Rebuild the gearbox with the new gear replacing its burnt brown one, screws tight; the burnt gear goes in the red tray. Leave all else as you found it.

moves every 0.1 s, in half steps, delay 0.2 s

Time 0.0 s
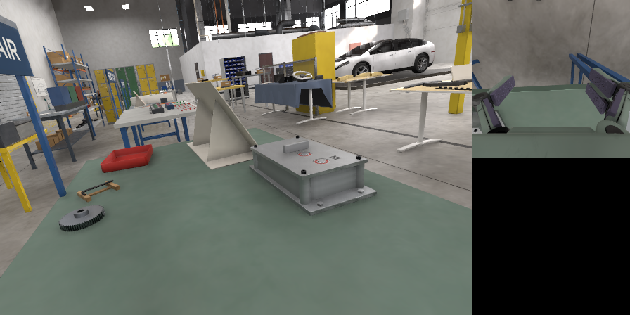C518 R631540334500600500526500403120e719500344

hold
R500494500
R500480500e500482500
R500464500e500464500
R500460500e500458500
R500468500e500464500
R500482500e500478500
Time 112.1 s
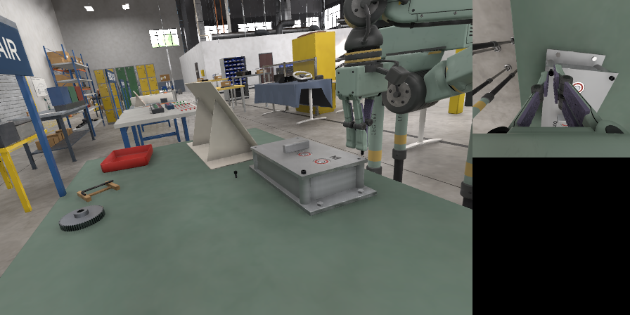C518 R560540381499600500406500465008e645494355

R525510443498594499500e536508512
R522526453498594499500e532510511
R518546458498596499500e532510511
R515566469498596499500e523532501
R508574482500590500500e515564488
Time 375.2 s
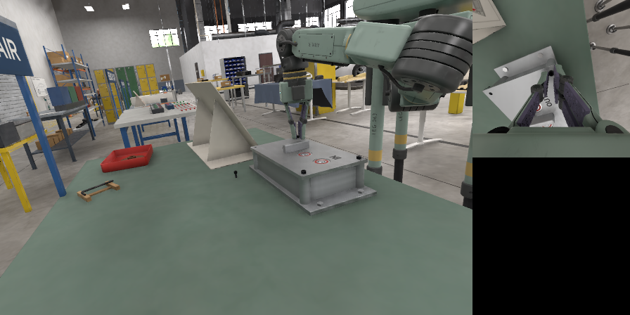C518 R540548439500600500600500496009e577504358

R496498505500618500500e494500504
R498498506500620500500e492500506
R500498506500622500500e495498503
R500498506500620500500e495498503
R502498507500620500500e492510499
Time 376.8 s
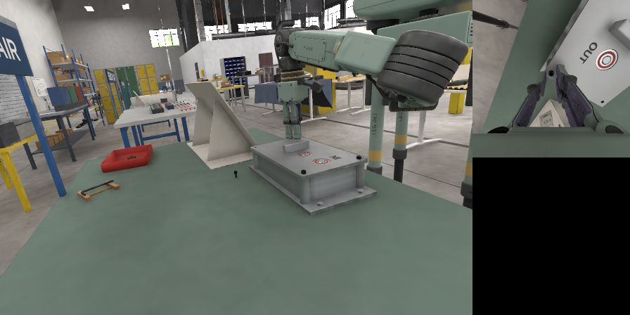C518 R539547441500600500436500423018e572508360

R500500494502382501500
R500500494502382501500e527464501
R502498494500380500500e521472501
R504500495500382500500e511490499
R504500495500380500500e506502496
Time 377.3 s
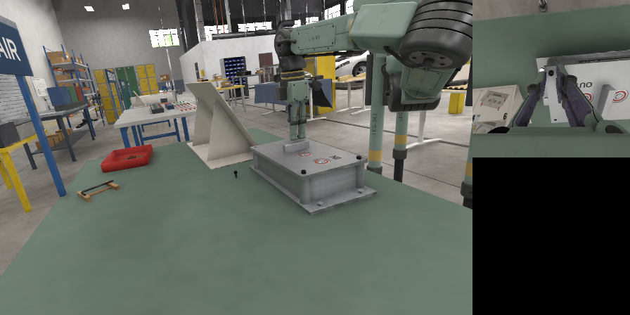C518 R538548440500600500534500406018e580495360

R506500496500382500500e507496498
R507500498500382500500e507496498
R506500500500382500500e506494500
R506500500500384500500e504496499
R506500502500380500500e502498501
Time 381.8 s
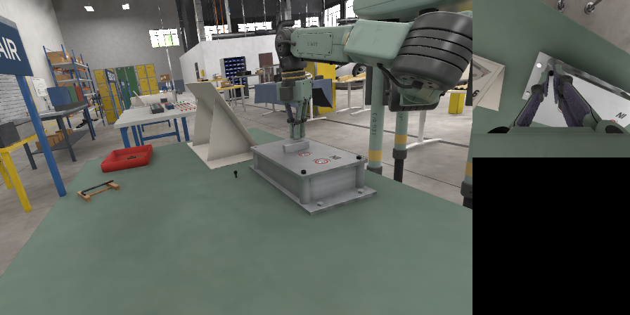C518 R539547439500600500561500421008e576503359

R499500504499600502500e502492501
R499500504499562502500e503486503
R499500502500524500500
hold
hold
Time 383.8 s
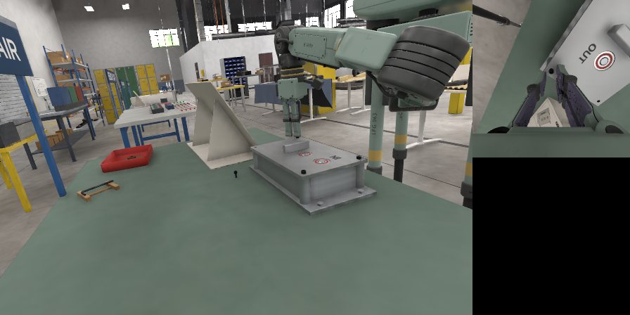C518 R538544441499600500443500418018e572507360

R430494470500404500500e514456509
R423498466500404500500e507462511
R420500462500404500500e501466515
R417500464500404500500e492476516
R417500464499402502500e476500515
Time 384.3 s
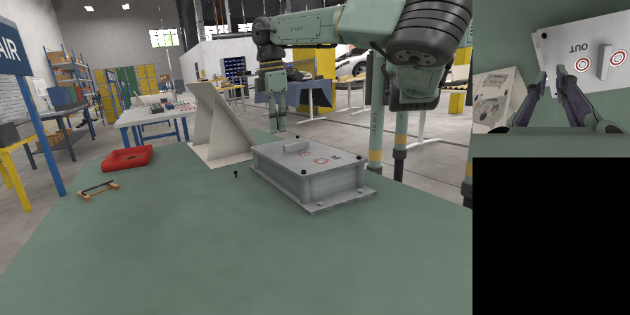C518 R522540434500600500523500403018e576494362

R419502464499404502500e473502516
R420508467499402502500e476492521
R426514469499404502500e471510516
R443530475499402502500e474522508
R461552483499404502500
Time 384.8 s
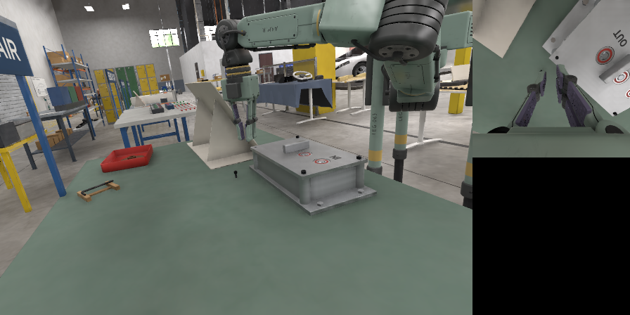C518 R500540424500600500592500461018e570491368

R480564491499404502500e492514499
R492568497499406502500e491534490
R497556501500424500500e492532491
R499534502500450500500e497514497
R502518501499474502500
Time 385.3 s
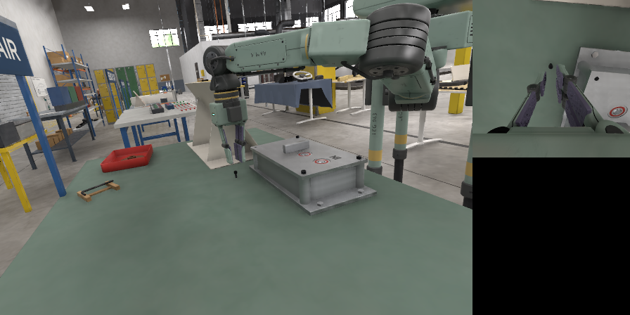C518 R492554421500600500591500540018e566497368

R500510500
R500504500500498500500
R500500500
hold
hold
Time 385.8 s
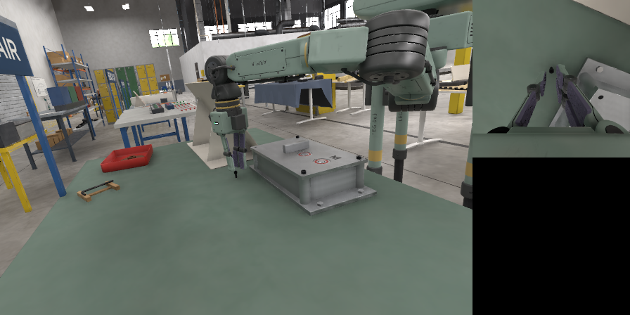C518 R492559421500600500579500561018e565499368

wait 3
R500506500
R500512500
R502514501
R502514501
R500512500
R500508500
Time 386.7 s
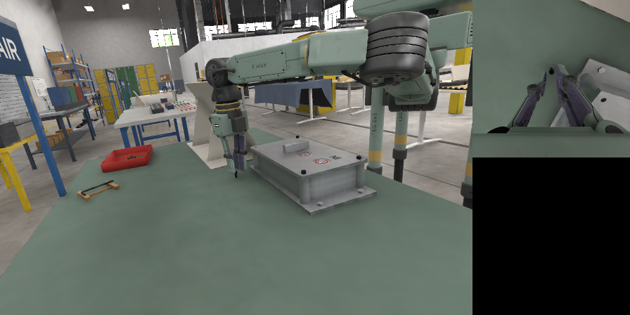C518 R492561421500600499579500561018e565500367

hold
hold
R500500500500500500482
hold
hold
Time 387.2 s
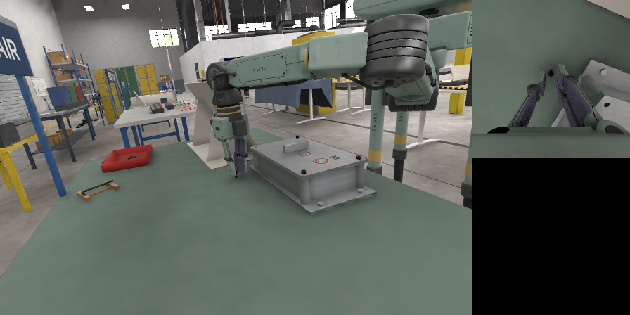C518 R492563421500600500579500561018e565501367

hold
hold
hold
hold
hold
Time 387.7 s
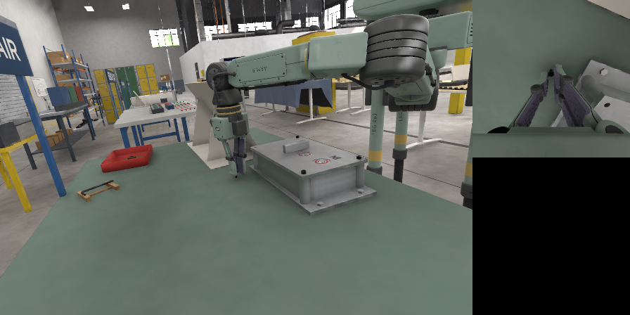C518 R492563421500600500579500561009e565501367

R500478500500476500500
R500454500500446500500
R500442500500418500500e504476508
R500442500500396500500e502480507
R502442501501386498500e500484506
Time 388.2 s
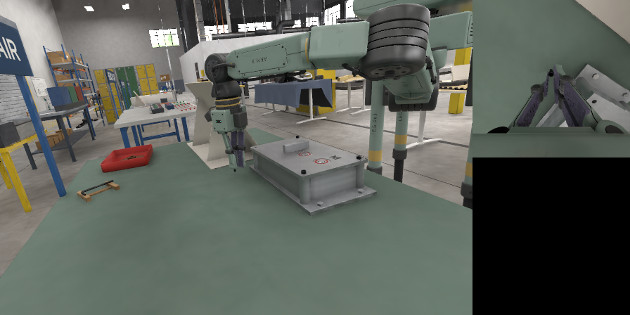C518 R492556421500600499559500580009e566497368

R507442504501386498500e504478508
R513448511500384500500e508474507
R524454517500384500500e511476504
R535468522500384500500e520466504
R542482527501386498500
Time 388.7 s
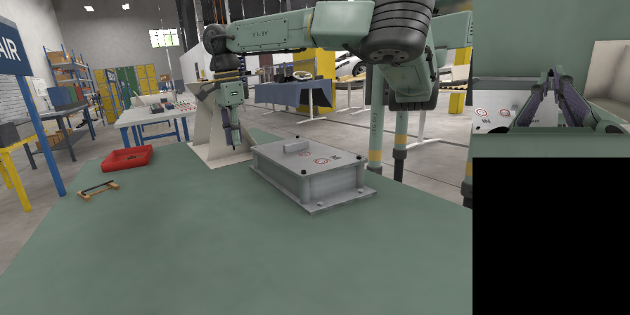C518 R495541423500600500457500590009e567492370

R544492532501388498500e524466504
R544500532501392498500e520482498
R531512521500400500500e506510489
R518520510500410500500e487544481
R507520504501438498500e480552483
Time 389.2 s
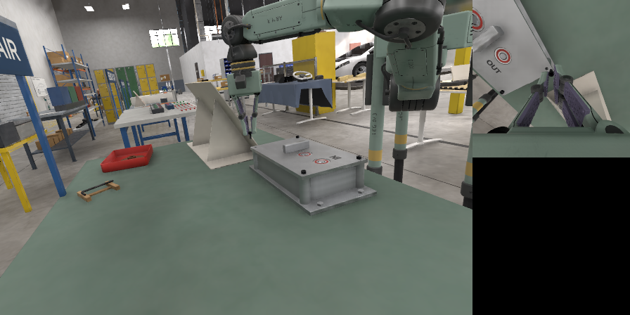C518 R506538430500600500400500508009e573483370

R501512503e484538490
Re493518496
R500500500500500500500
hold
hold
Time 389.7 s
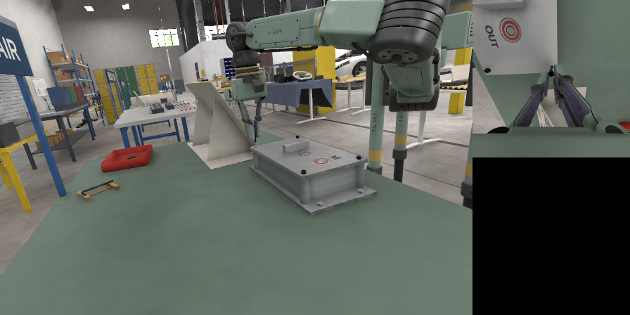C518 R507541431500600500404500472009e570492367

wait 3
R500506500
R501512498
R501514498
R500512500
R500510500
R500508500
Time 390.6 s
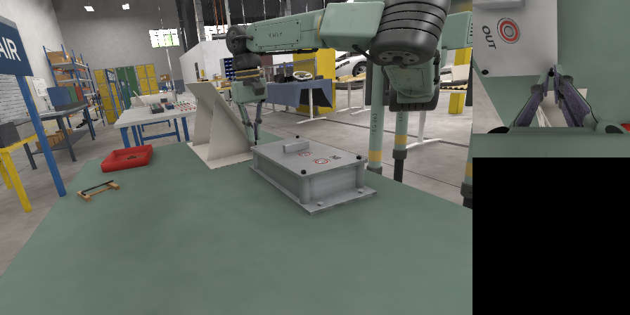C518 R507543431500600500404500472009e570493367

R500508500
R500506500
hold
hold
hold
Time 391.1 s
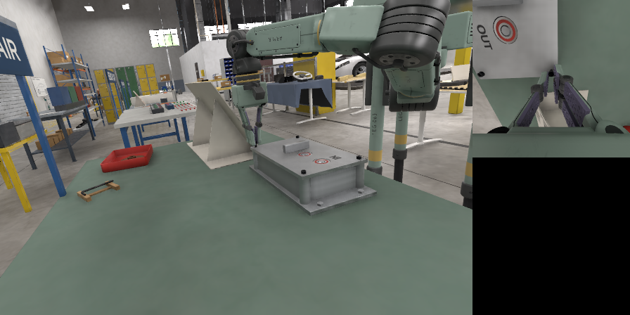C518 R507546431500600500404500472009e570494366

R500504500
R500508500
R500508500
R500504500500508500500
R502502501499548502500
R506500500500594500500
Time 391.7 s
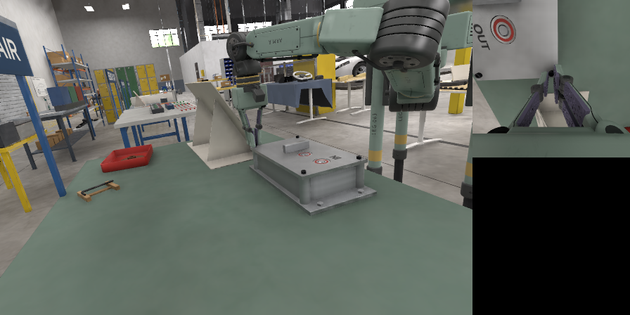C518 R507547431500600500404500473009e570494366

R507500498500614500500e489544490
R507500498500618500500
R506500496500620500500e493526496
R506500496500620500500e501506496
R504500495500618500500e505496497
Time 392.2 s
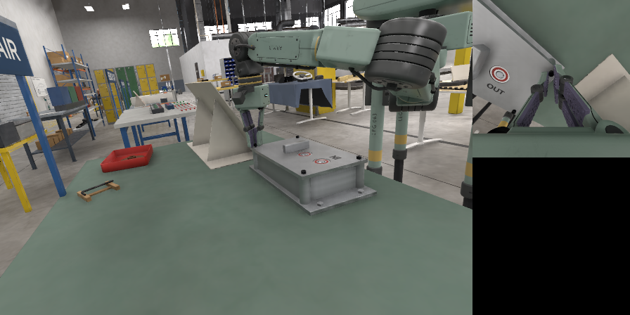C518 R509547431500600500420500560009e568502364

R503500492500620500500e507494498
R503500492500618500500e503504497
R500500494500618500500e502496501
R498500493498620499500
R498500493500618500500e502496501
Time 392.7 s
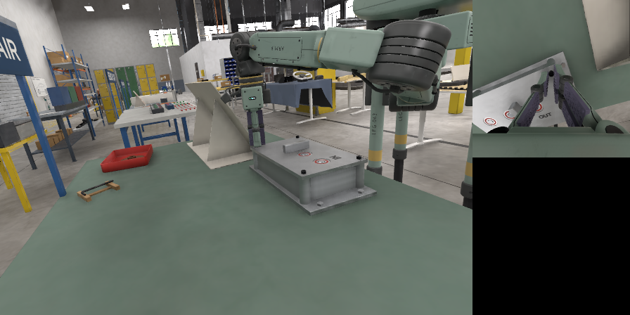C518 R509547429500600500508500600009e569504363

R496500494500618500500
R495500496499618502500e500498500
R495500496500618500500e499494502
R494500498500618500500e497502501
R494500500499618502500e499496504
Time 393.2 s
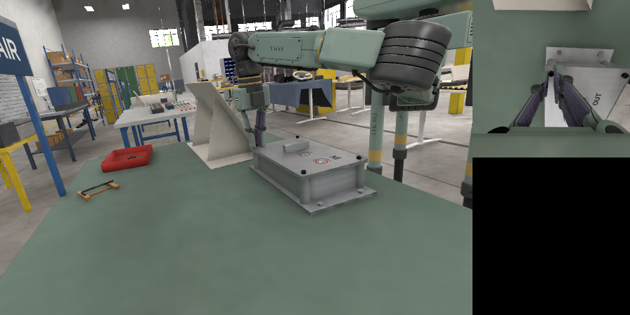C518 R508547428500600500597500524009e569504363

R496500501499618502500
R495500503499618502500e497500501
R497500503500618500500e494496504
R496500505500616500500e494498504
R498500506499618502500e496496505
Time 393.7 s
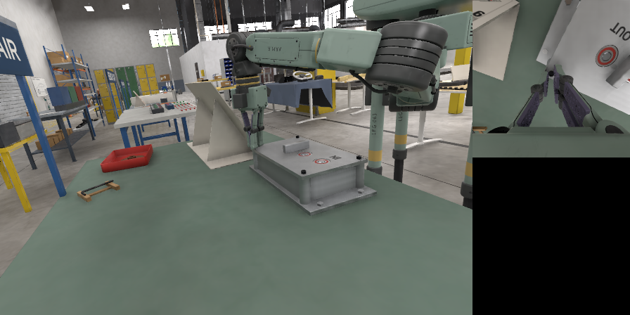C518 R506547428500600500564500423009e568504364

R500500506499620502500
R501500504500612500510
R501500503500568500509
hold
hold
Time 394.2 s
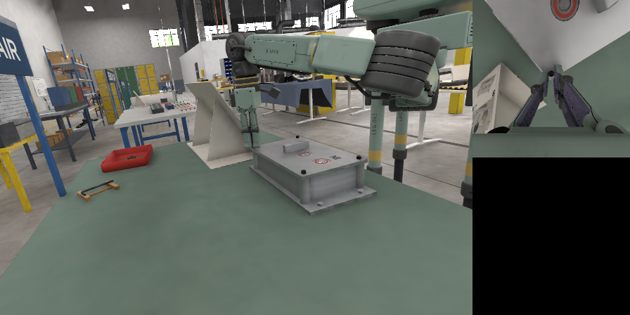C518 R506547430500600500471500404009e566506365

R500500500500500500500
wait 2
R499500497500450500500
R497500495500400500500
R499500496500384500500
R502500494501382498500
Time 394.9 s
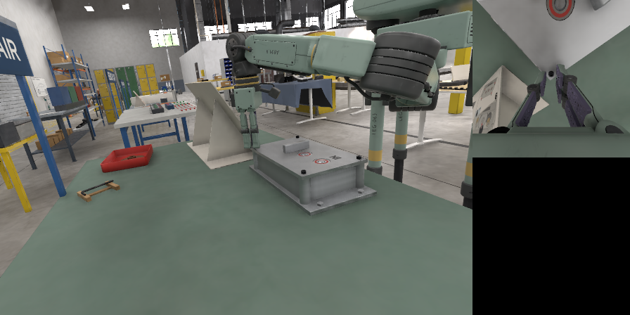C518 R506547430500600500476500403018e566506364

R504500495501380498500e520456503
R504500495500382500500
R506498496500382500500e513482500
R505500497500382500500e507496498
R505500497500380500500e504504495
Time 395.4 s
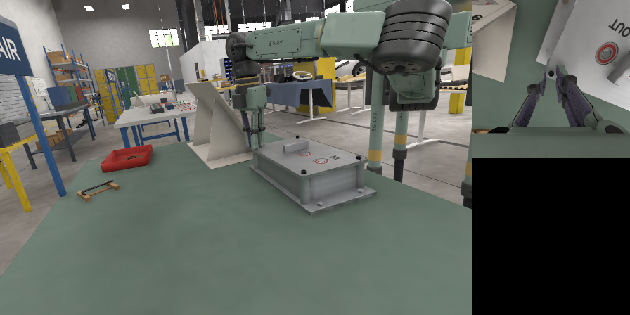C518 R507547428500600500576500436018e571495365

R506500500500380500500e505496497
R506500502500384500500e507494498
R506500502500384500500e504496499
R505500504500380500500e503498499
R505500504500380500500e503498499
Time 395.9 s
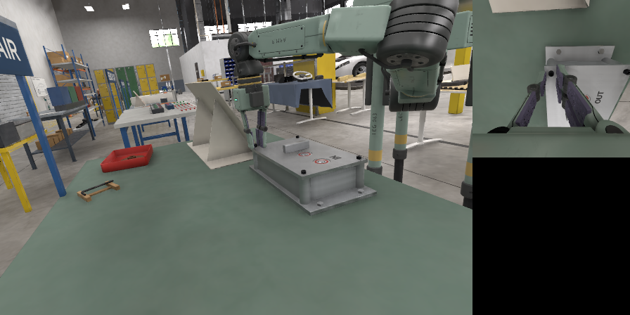C518 R508547428500600500591500541018e572494365

R504500506500382500500e496508499
R502498507500380500500e497500501
R500500506500382500500e492504504
R498500506500382500500e497498503
R496500505500380500500e495502503
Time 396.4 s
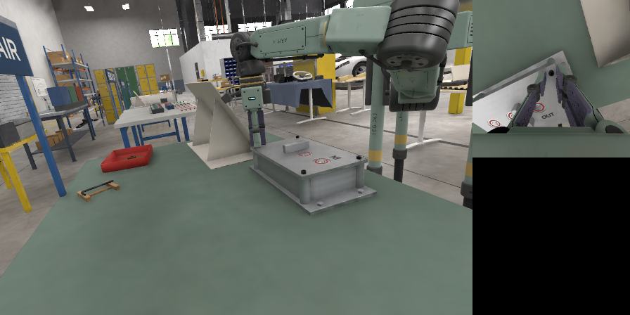C518 R509547429500600500503500600018e572494365

R496500505500382500500e495502503
R496500505500382500500e493506502
R495500503500384500500
R493500502500382500500e497498503
R493500502500390500482e497500501
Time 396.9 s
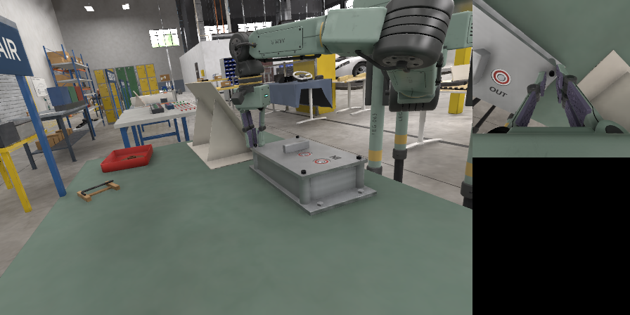C518 R509547431500600500417500555018e571495365

R496502501502430501500
R498500499500476500500
R500500500500496500500
hold
hold
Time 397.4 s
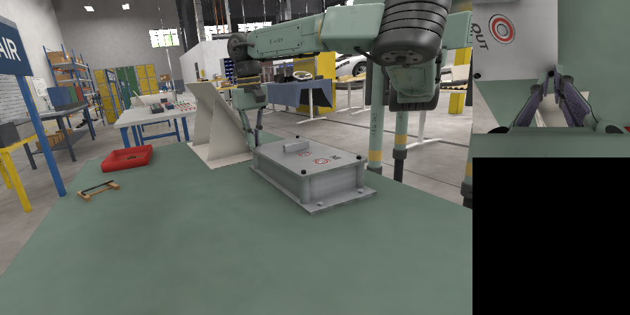C518 R507547431500600500404500472009e571493366

R502500501500510500500
R504500499500550500500
R506500500500594500500
R507500498500614500500e486544491
R507500498500618500500
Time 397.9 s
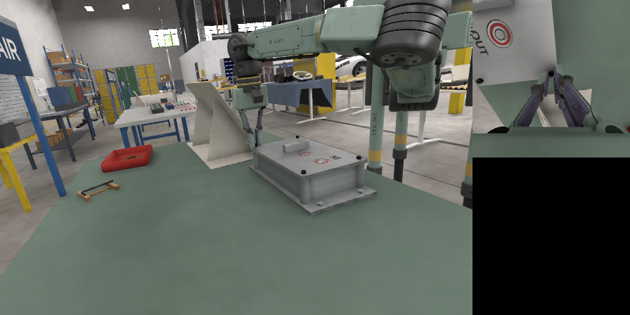C518 R507547431500600500401500488009e570494366

R506498496500620500500
R506498496500620500500e499512496
R504498493500620500500
R503498492500620500500e505498497
R503498492500616500500e504494499
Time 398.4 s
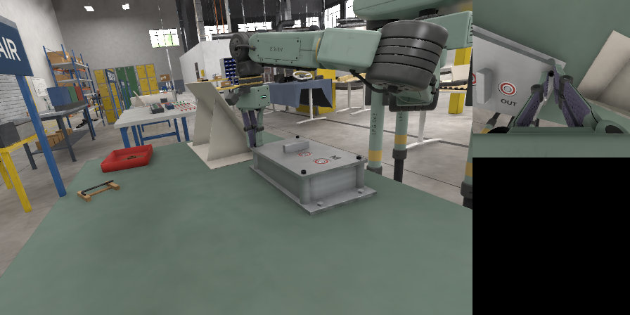C518 R509547430500600501435500576009e568503364

R500498494499618502500e504494499
R498498493500618500500e502496501
R498498493498618499500e500502500
R496498494497620501500e499496502
R495498496500618500500
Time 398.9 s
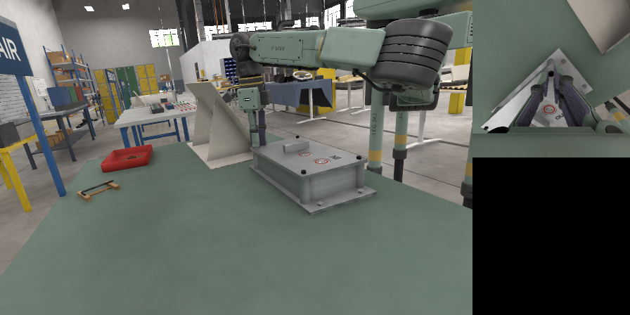C518 R509547429500600501550499586009e569503363

R494498498500618500500e499494502
R494498498500618500500
R494498500499618502500e499494502
R494498500500618500500e496494505
R495498503500616500500e495504503
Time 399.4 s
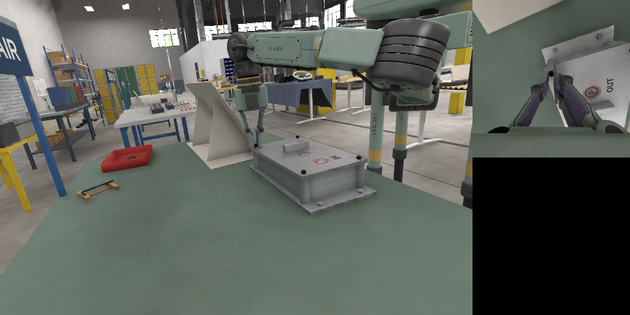C518 R508547428500600500600500502009e568504363

R496498505500618500500e497498503
R496498505500618500500
R498498506500618500500e497502501
R500498506500620500500e499496502
R501498504500608500510
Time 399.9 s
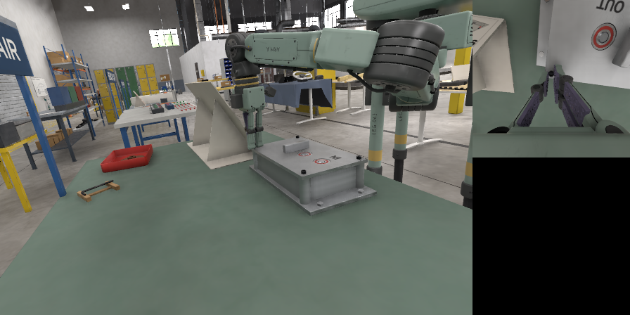C518 R506548429500600500546499411009e567504364

R501498503502568501509
R502500501500526500500
hold
R499500502
hold
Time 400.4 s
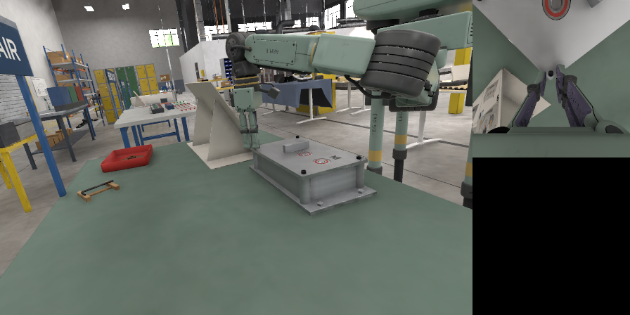C518 R506547430500600500461500408018e566506365

hold
hold
R501500498502450501500
R499500496502400501500
R501500492500384500500
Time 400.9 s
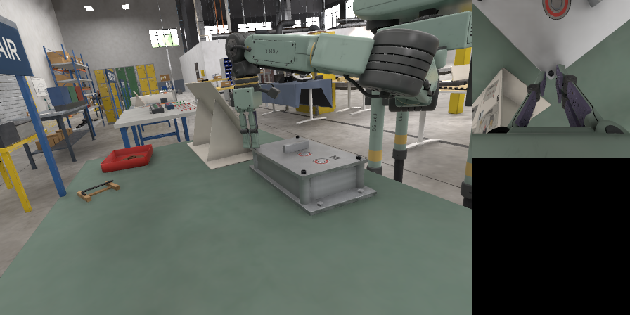C518 R506547430500600500466500406018e566506365

R500500494500382500500e518456504
R502500494500382500500
R504498495500382500500e516468503
R506498496500380500500e509490499
R506500496500382500500e505498497
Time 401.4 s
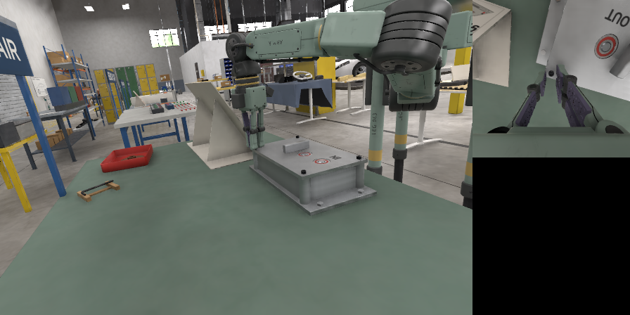C518 R506547428500600500560500420018e570496365

R505500497500380500500e503502497
R506500500502380501500e505498497
R506500502502382501500e503502497
R506500502500382500500e503498499
R505500504501382498500e500500500
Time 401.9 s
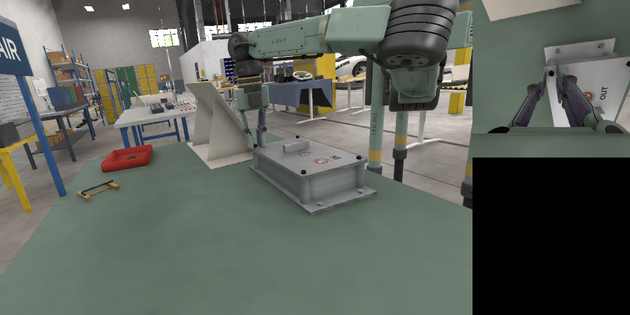C518 R508547428500600500595500530018e572494365

R505500504500380500500e502496501
R504500506500382500500e499500502
R502500507500382500500e496506501
R499500508500380500500e495502503
R498500506500380500500e495500503
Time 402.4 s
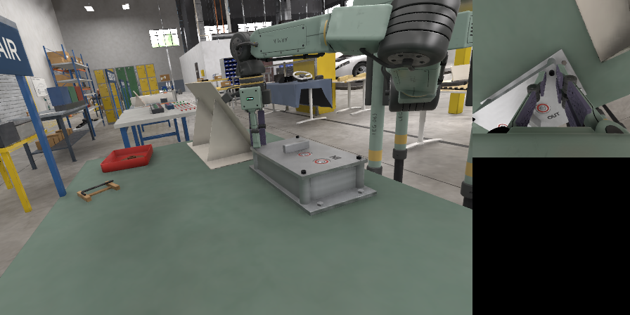C518 R509547429500600500514500599018e573494365

R498500506500380500500e497496503
R496500505500384500500e493506502
R494500504500380500500e494500504
R495500503500382500500e495504503
R495500503500382500500e499496502
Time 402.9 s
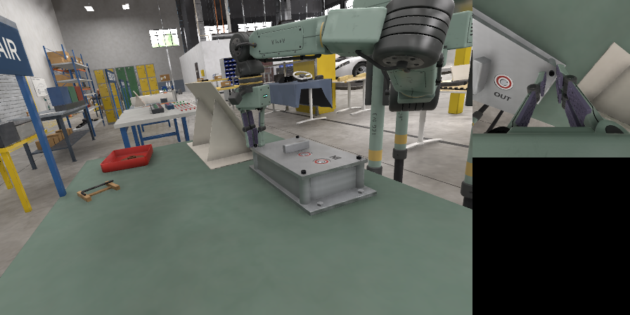C518 R509547431500600500423500564018e571495365

R493500502502388501482
R496500501500432500500
R498500499500476500500
R500500500
hold
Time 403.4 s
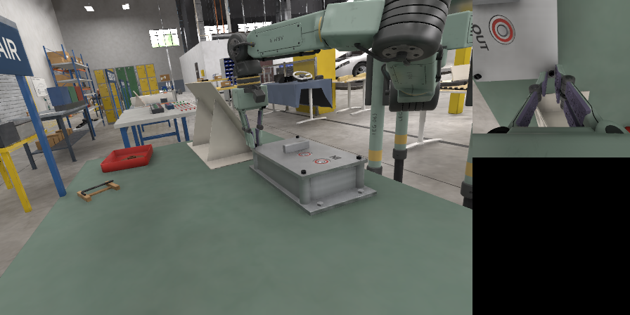C518 R507547431500600500404500472010e571491367

hold
R502500501500510500500
R504500499500550500500
R506498500500594500500
R507498498501616498500e487546487
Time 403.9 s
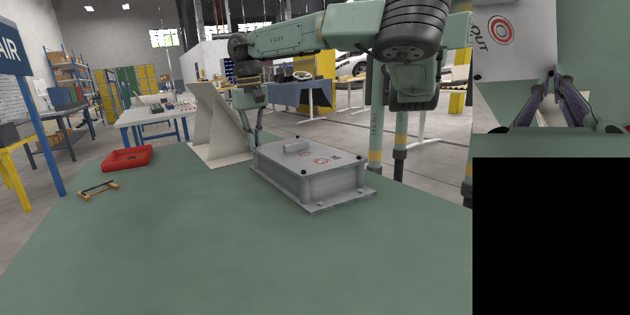C518 R507547431499600500402499479009e571491367

R508498496500618500500
R506498496500618500500
R506498494498620499500
R504498493500620500500e501508496
R503498492500618500500e503502497
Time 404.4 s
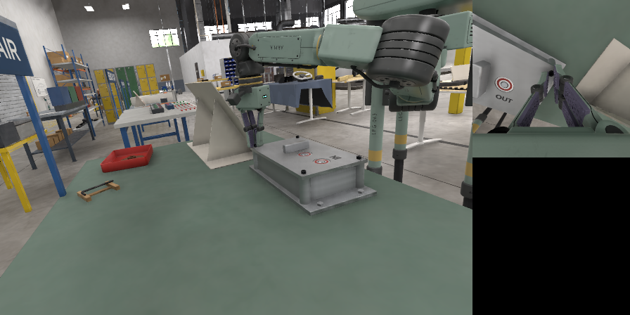C518 R509547431500600501427500568009e569502364

R501498492500620500500e504494499
R501498492498618499500e501504498
R498498493499618502500e502496501
R496498494500618500500e503496499
R496498494500618500500e504490501
